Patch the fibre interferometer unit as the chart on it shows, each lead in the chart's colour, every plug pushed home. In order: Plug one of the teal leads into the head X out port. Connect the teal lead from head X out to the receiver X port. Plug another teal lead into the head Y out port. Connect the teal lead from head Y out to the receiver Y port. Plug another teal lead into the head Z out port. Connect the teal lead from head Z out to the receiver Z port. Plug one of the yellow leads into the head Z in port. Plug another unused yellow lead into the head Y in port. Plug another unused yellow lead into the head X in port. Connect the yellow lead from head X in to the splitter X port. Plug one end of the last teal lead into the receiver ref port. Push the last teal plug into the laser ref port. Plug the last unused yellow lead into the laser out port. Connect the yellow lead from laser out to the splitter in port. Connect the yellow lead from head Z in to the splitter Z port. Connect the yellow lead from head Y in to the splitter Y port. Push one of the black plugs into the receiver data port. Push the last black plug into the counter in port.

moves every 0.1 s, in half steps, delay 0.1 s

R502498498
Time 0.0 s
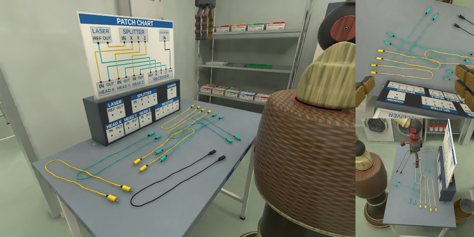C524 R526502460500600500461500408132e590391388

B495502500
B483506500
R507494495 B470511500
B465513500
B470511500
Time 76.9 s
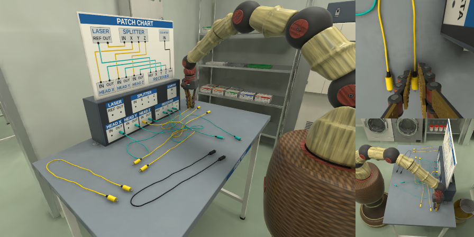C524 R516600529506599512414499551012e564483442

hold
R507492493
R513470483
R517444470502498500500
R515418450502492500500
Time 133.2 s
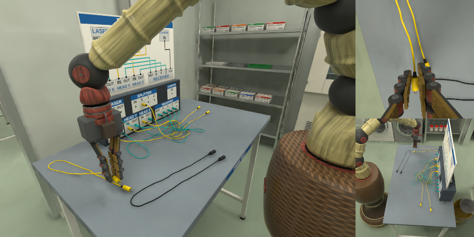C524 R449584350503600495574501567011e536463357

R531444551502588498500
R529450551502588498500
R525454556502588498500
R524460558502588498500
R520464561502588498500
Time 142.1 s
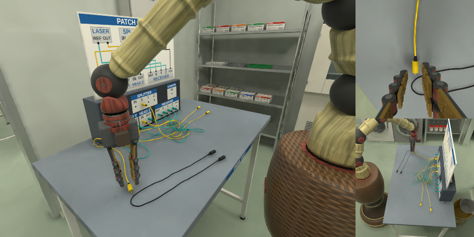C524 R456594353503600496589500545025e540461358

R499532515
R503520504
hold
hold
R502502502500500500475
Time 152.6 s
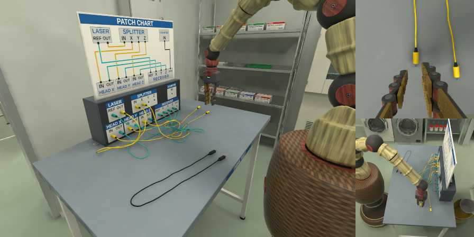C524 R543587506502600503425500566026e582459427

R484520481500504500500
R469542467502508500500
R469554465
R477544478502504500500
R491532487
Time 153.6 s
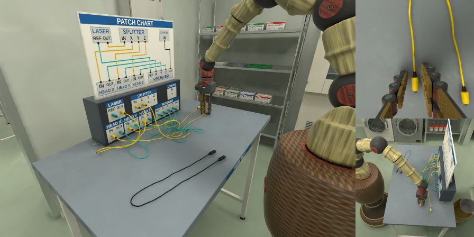C524 R537600500503600503428500570025e576464429

R502502498500500498475
hold
hold
hold
hold
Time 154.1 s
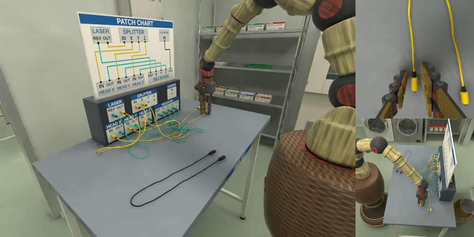C524 R537600501503600503428500570024e576464429

hold
hold
R503500493500500500500
hold
hold
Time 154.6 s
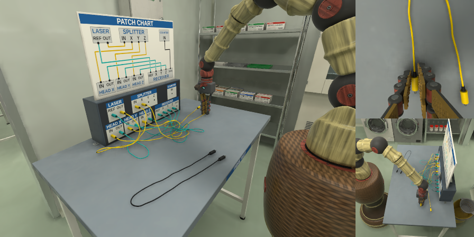C524 R537601501503600504428500570012e576464429

R498486492
R494462489498496500500
R478434482498482502500
R458420465498462502500
R439418451500442500500
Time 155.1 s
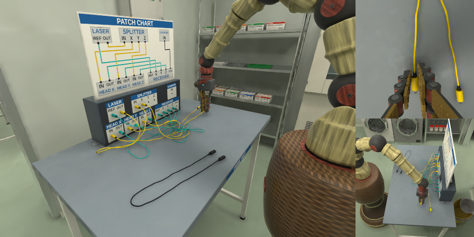C524 R534592498502600503422499563011e577458423

R423422440498428500500
R413430434496420501500
R408440429496416501500
R402450430496414501500
R398458430496414501500
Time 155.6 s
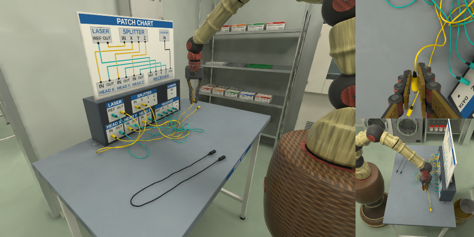C524 R514576483500600503400500507011e572452413

R395470433496414501500
R390476440498414500500
R395488452498422500500
R402494469498434500500
R422500487498454502500
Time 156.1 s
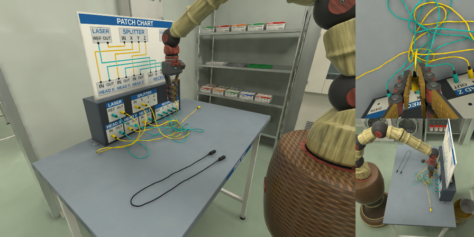C524 R486568468500600501424501435011e560455407

R445500503498478502500
R471500508
hold
R500496502
hold
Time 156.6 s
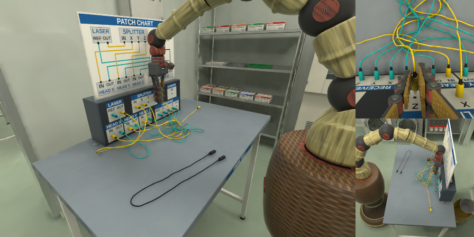C524 R472569467500600499439499421011e552461409

hold
R498500502505500503500
R495502505509500506500
R493498505
R489492506505500503500
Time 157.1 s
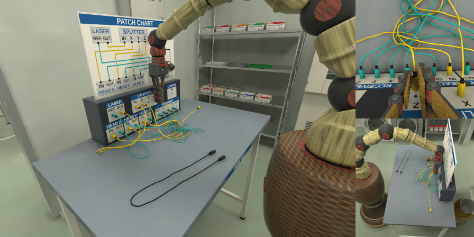C524 R472570468498600502439501421011e552460408

R487492509
R486492511503500504500
R486492511
R486492511
R488492511
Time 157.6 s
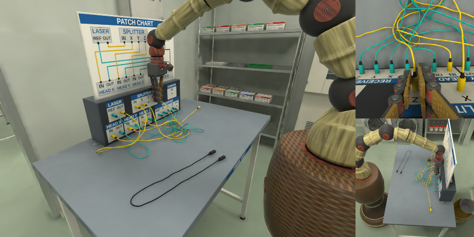C524 R470570470497600503439501421011e550463410

R491492508
R498494502
R502496500
R502496500500500502500
hold
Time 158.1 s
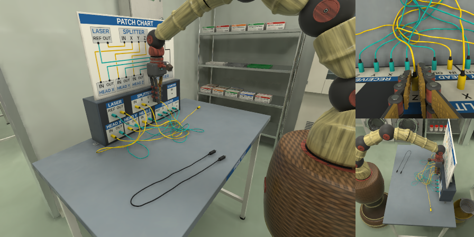C524 R469570470496600504439501421011e551462409

hold
R504496497
hold
hold
hold
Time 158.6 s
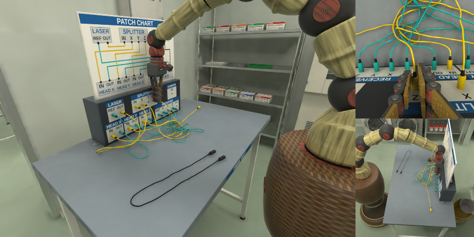C524 R469570470496600504439501421011e551462409

R504496499500500500513
hold
hold
R502496498
hold
hold
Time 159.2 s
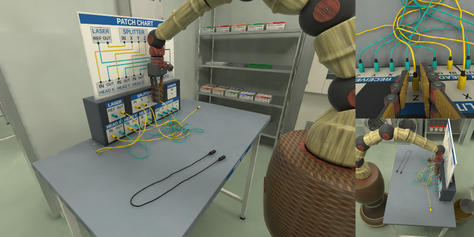C524 R469570470496600504439501421024e551461409

R502496498
R507480496
R513462493500502500500
R529456502500510500500
R548464517500522500500
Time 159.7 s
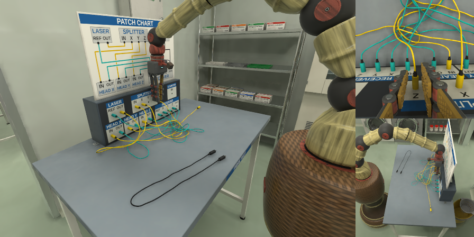C524 R470566470496600504439501421024e553460408

R570480543500542500500
R583494567498560500500
R588510584498568500500
R587520591500570498500
R587528589500570498500
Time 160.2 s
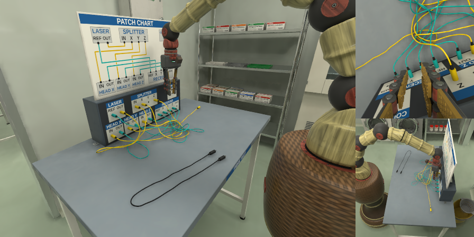C524 R488563483497600504412499452025e562456412

R585530589500568500500
R583536588502566500500
R583540588502564498500
R580546586500562498500
R578548586500558500500
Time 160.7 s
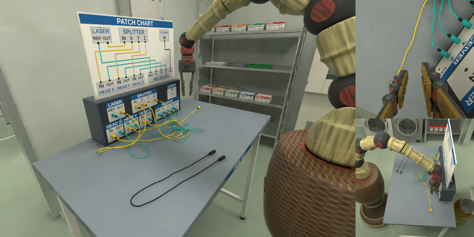C524 R511573507500600504401500513025e568462426

R573548579502552500500
R567544570502544500500
R554532555502530500500
R540522539
R522510520504502499500
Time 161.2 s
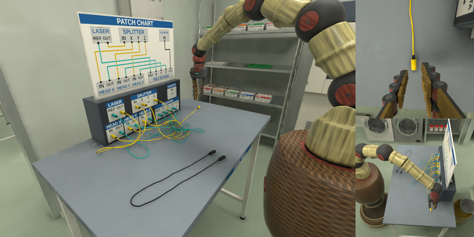C524 R529585527502600502416501554024e573473440

hold
R499496496502500500500
R499496496
R499498496
R490516482
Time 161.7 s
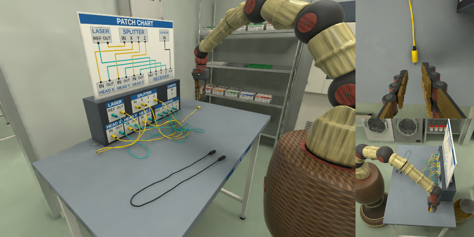C524 R532587530502600503416500555025e574475442

R478540460502498500500
R475552454
R481546465502498500500
R491534484
R498526492
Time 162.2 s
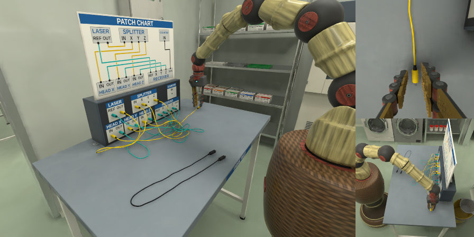C524 R527597523503600504416500554025e571476440

R502512498
hold
hold
hold
R502502498500500500476
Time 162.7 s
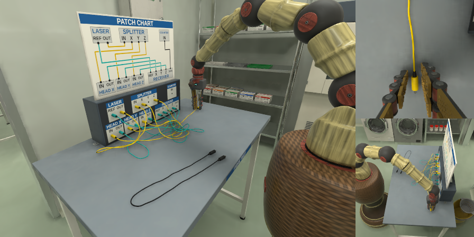C524 R526600522502600504416499554024e570478441

hold
R503502495
hold
hold
hold
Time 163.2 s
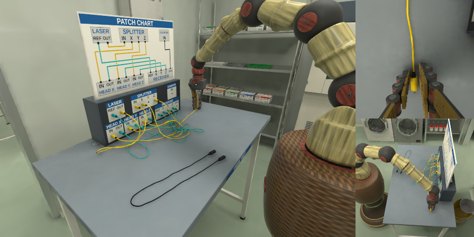C524 R526601522502600505416499554012e570478441

hold
hold
R504490491
R507466482500498498500
R506438466500492500500
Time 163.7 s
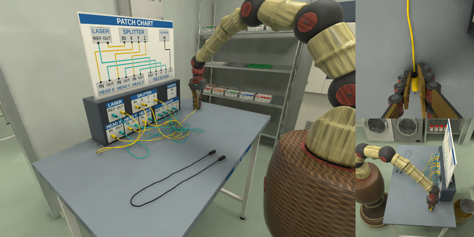C524 R526601522502600504416499554011e570477440

R508418439500480500500
R509416413498468500500
R504416395498458500500
R493422385498452498500
R484428381496448499500
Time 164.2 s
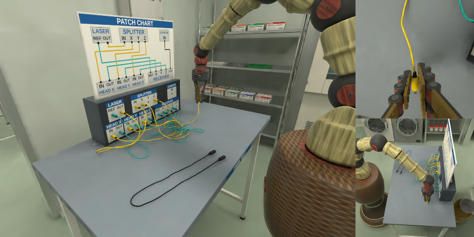C524 R528582505500600506406498534011e576459425

R472438379496444499500
R458444380496440499500
R442452381496438499500
R425464389496436499500
R407476400496434499500
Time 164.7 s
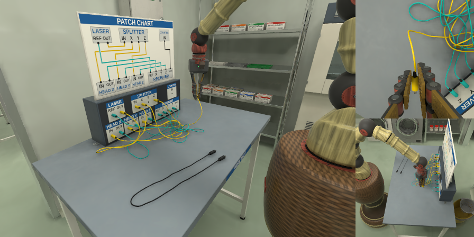C524 R518567474499600504401500483011e579444403

R392490418496434499500
R380500438496438499500
R370512461496444501500
R370516481498452500500
R384518503498466502500
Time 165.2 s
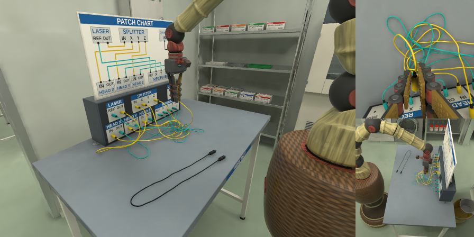C524 R489565455500600501426501433011e565448399

R407516514498478502500
R435510521
R461504518
R484500511
R496498503
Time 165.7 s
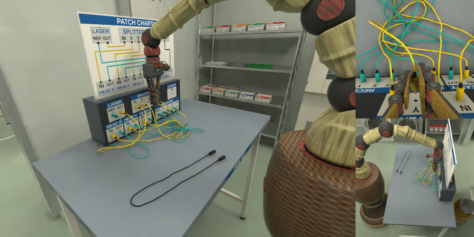C524 R467569458500600500439500421011e550460405

hold
hold
R496498503505500505500
R493498505508500509500
R491496508
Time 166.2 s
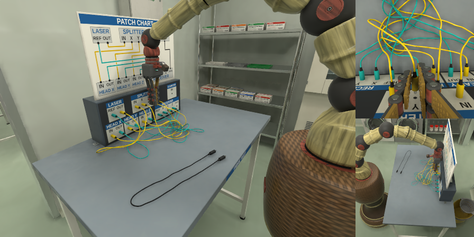C524 R466570459497600503439500421011e550460404

R491496508502500502500
R488496511502500502500
R486494511
R486490511
R486490511
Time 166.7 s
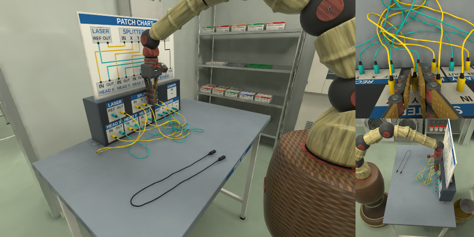C524 R464570461496600504439501421011e548462405

R486492511
hold
R496494503
R500494500
R502494500
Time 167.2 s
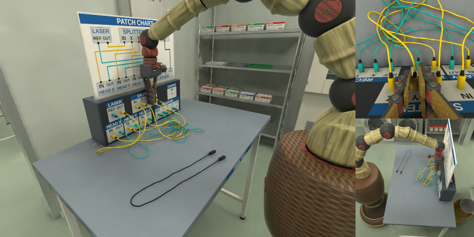C524 R463570462496600504439501421011e548463406

hold
hold
R504496499500500500500
hold
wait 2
R504496497500500500514
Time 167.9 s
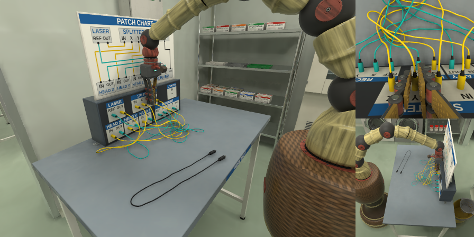C524 R463570462495600505439501421011e549462405

hold
hold
hold
R502496500
hold
R504490499
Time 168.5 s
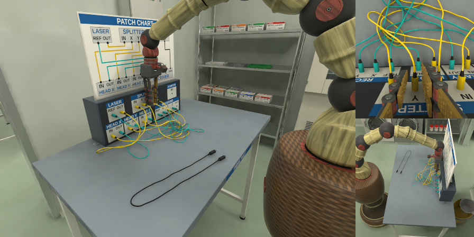C524 R463570462495600505439501421025e549461405

R507472495500500502500
R520458486500504502500
R539458470500512502500
R559472449500528502500
R580484431500550500500
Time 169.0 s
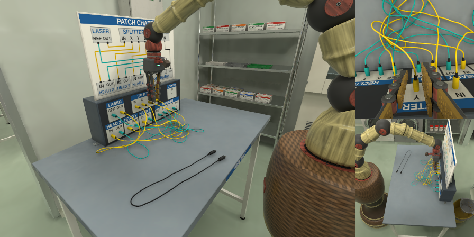C524 R468563457494600505434500425025e554456402

R594496418500568500500
R599506413500578500500
R601516413500584500500
R599524413500586498500
R597532413500586498500
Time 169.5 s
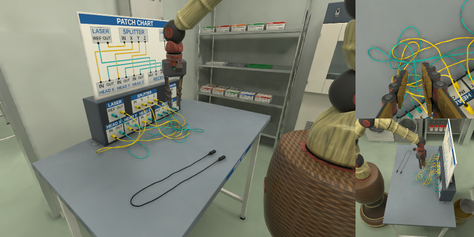C524 R493565435497600509402499482025e572442387

R595540416500588498500
R594546418502588498500
R592552419502588498500
R589554423500584498500
R582554429500578498500
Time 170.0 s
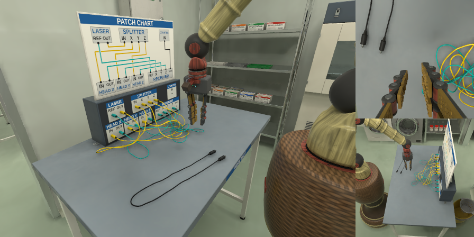C524 R517577413505599510418499557025e583438376

R569548439500562498500
R554536455498536498500
R537522470498514500500
R520508486
hold
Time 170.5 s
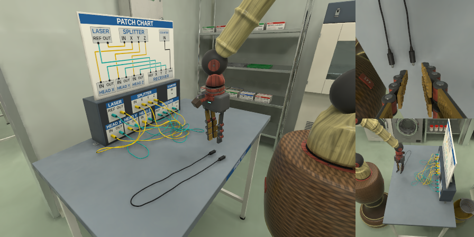C524 R531588400509599507445499584025e587439372

hold
hold
hold
hold
R505498503
hold
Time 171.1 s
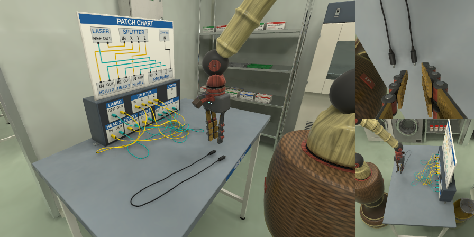C524 R531588400509599507445499583025e587438372

hold
hold
R485518485500494498500
R468540472502488498500
R466550472502486498500
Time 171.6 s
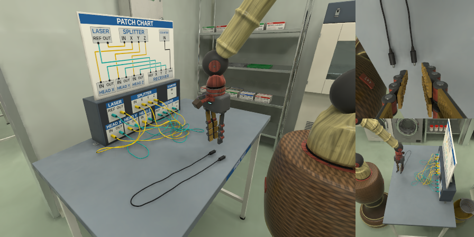C524 R530589399509599507444500583026e585439372

R476544480500490500500
R492532491
R502520498
R502508502
R502502502500500500500
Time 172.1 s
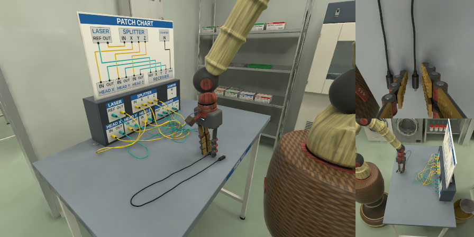C524 R524600395510599508438500578026e574445373

hold
hold
R502500500500500500475
hold
hold
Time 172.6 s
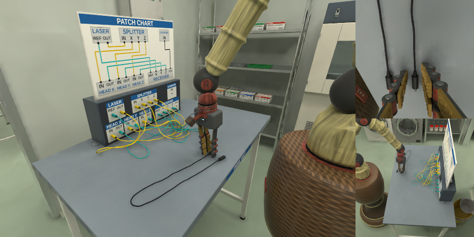C524 R524600395510599508438500578025e574445373

hold
hold
hold
hold
hold
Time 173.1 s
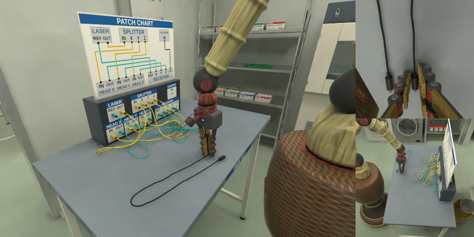C524 R524600395510599508438500579012e574445373

hold
hold
R503494504
R504476509
R504452520500494500500
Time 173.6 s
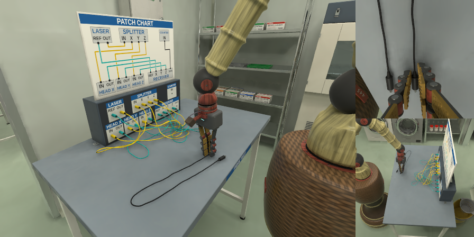C524 R524600395510599508438500578012e574445373

R507432544500476500500
R509424567500458500500
R510430590500444498500
R505438607502434498500
R499452618502430500500
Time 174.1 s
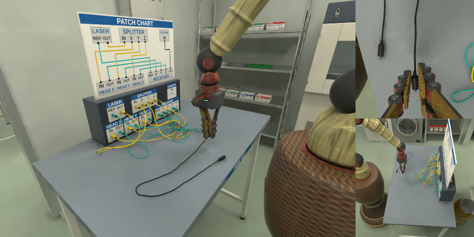C524 R526585408507599510419500559012e586438374

R496462625504430499500
R495476627504432499500
R491484630504432499500
R487496629504434501500
R483504630504436501500
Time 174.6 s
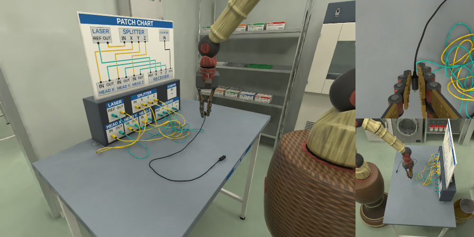C524 R525576440500599513400500500012e587438384

R478514627504438501500
R474518625502440502500
R469526622502442502500
R465530619502446502500
R458536614504450501500
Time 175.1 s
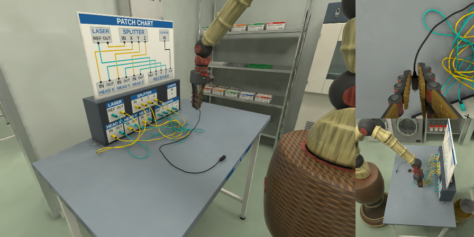C524 R518581477492599511418499443012e576449409

R450538608505456503500
R449536592503468504500
R451530573502480502500
R459520549
R467512529
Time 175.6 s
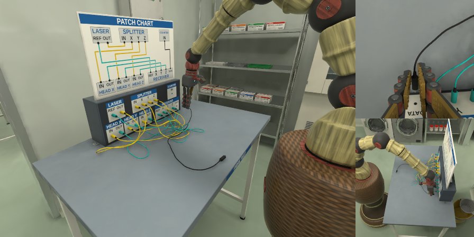C524 R506590502489599508438499421012e566465426

R482504514
R495500503502500502500
hold
hold
hold
